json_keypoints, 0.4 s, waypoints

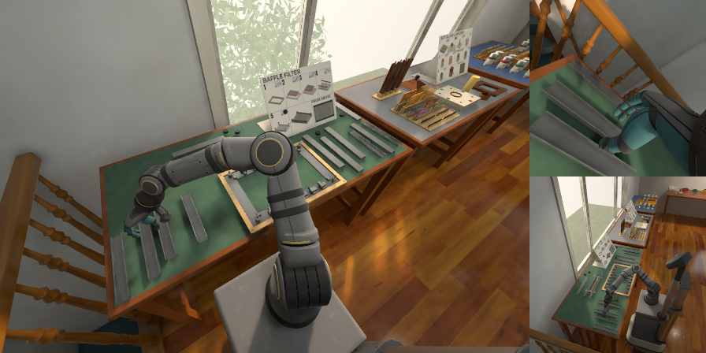R 429 299 71, 2 -1 -100, 14 99 -1, 43, tips 13 12 105, 18 67 105, 3 67 106. Base. Camera 7 120 652, 56 -33 -76, -51 -86 0
{"arm": {"points": [427.3, 300.7, 191.3, 424.8, 268.0, 71.7, 433.7, 330.3, 71.0], "thumb": [12.7, 11.6, 104.8], "index": [17.9, 66.8, 105.4], "middle": [3.4, 67.5, 105.7]}, "base": [0.0, 0.0, 0.000]}

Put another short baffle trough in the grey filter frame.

{"arm": {"points": [417.6, 322.1, 167.0, 417.3, 290.4, 47.0, 417.3, 353.5, 47.0], "thumb": [12.8, 11.3, 104.7], "index": [18.2, 67.1, 105.4]}, "base": [0.1, 0.0, 0.000]}
